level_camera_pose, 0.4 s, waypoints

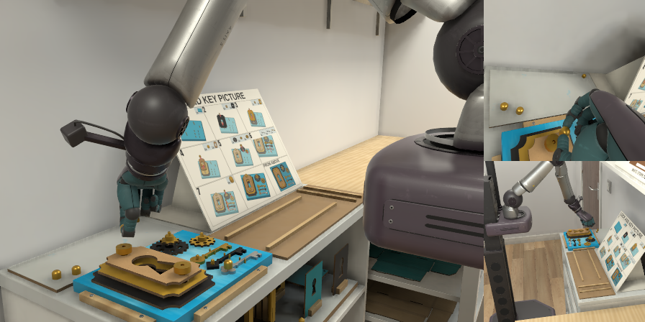R -183 273 688, -14 99 -4, -29 0 96, 3, tips 18 33 106, 18 59 108, 7 44 67, -10 41 60, -22 40 54. Base. Camera 346, 0 22 98, 100 0 0
R454568422486599496471500596003t500500500i500500500m500500500r500500500l500500500 B500500500

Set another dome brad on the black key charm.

R484570423486599498485500599000t501503499i501496498m500500498r500501498l500501498
